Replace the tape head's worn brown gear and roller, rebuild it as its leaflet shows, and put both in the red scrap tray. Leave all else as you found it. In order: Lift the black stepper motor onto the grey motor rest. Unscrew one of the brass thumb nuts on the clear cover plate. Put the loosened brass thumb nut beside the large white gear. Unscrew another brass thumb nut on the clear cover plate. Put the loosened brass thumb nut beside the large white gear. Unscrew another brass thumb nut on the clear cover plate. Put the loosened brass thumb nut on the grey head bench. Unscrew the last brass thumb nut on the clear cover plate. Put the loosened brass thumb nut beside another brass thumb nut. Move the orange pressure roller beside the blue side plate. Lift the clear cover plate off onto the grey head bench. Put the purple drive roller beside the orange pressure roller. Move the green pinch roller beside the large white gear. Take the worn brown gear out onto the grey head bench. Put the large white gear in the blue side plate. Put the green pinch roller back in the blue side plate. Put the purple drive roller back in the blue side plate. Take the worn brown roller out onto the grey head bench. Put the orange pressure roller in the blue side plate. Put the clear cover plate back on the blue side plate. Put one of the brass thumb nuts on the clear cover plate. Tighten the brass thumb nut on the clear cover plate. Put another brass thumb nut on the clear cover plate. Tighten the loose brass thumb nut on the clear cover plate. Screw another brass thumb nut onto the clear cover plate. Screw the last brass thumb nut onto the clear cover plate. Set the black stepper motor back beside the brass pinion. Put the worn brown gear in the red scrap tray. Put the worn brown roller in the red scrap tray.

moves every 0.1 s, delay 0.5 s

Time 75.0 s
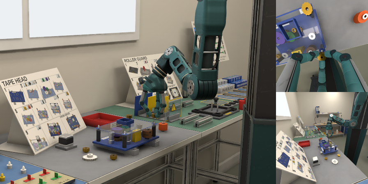C511 R515603701500600500599500514019t500482651i515508651m483510651e553566644

R474522543501503500500m514491492
R476522541501503500500m514491492
R478522537501503501500i487492493
R482522531501503501500
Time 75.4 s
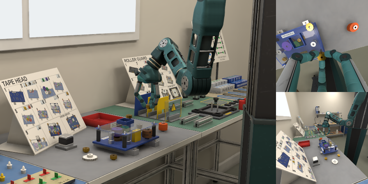C511 R508598712500600500599500511019t500482651i515508651m483510651e549565655

R487522523
R491521516501501500500
R494521510
R496521507
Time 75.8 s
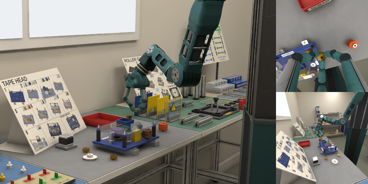C511 R497607728501600499600499506019t500482651i514508651m484510651e541560669

R497522504
R499522502
R499521501
R500520500
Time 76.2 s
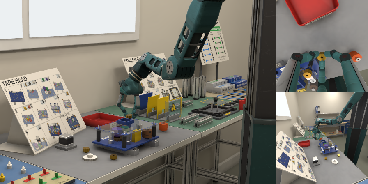C511 R491616737501600499600499504019t500482651i514508651m484510651e536554678

R500516500
R500511500
R500506500
hold
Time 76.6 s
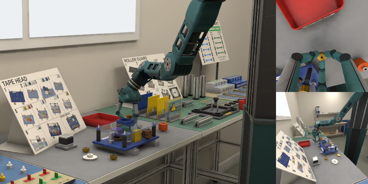C511 R490625739501600500600499504019t500482651i514508651m484510651e534552681

Rm514491493
Rm514491493
Rt500507497i490494495m510493495
Rt500502499i496498498m504497498
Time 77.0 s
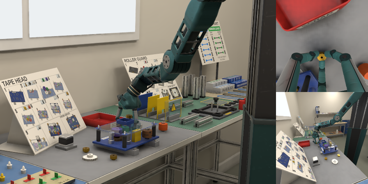C511 R490631739500600500600500504019t500482651i514508651m484510651e533550684

Rt500499500i501500500m499500500
Rt500499500i501501500
Rt500498500i501501500m499501500
Rt500498500i502501500m498501500
Rt500497500i503502500m497502500
Ri503502500
Rt500497500i504502500m498501500
Rt500497501i504502501
Rm499501501
hold
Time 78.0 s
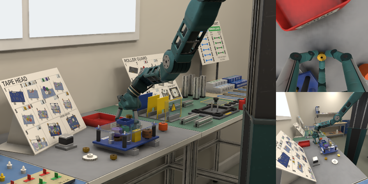C511 R490632739500600500600500504025t500479651i517510651m481511652e533550684

hold
R500491500t500502499i498499499m503498499
R500481500t500506498i492495497m508495497
R500471497t500502499i497498499m503498498
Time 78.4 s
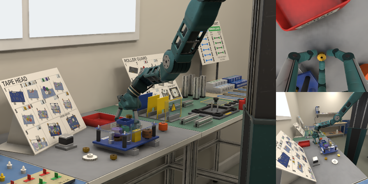C511 R490632739500600500600500504034t500475652i522513652m478512652e533550684

R500465493t500505498i493496497m507496497
R500465490500495500500t500497502i504502502m496502502
R499469488500489500500t500497502
R498472486499485500500
R498474484499483500500
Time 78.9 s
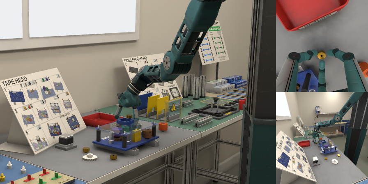C511 R490628739500600500600500504029t500477651i520511651m481511652e534551682

R498476481499482500500
R498477480499482500500
R498481481499483500500
R499486484500483499500
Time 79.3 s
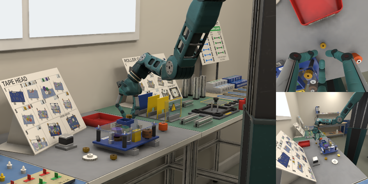C511 R490614735500600501599500511028t500477652i519511652m481511652e536554677

R499492487500485499500
R499497490499488500500
R499507491499493500500
R499516491
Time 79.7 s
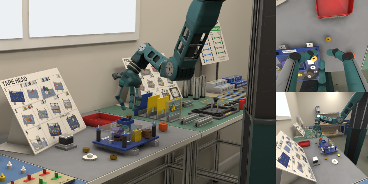C511 R489603728499600500593500536031t500476653i521512652m479512653e536555676

R500522493500499500500
R500523497
R500518500
R500512500
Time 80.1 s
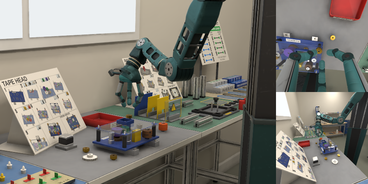C511 R489599722500600501584500555031t500476653i521512652m479512653e535555675

R500506500
R500502500
hold
hold
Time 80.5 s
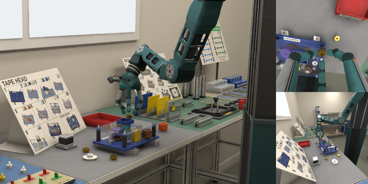C511 R489607719500600500582500557031t500476653i521512652m479512653e536557672

R510499495
R518500491
R514500490
R502500492
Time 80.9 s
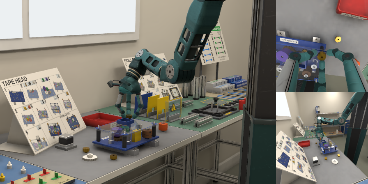C511 R489611720500600500582500557031t500476653i521512652m479512653e536557672

R489500497
R482500500
R478500497
R477501492i496498499
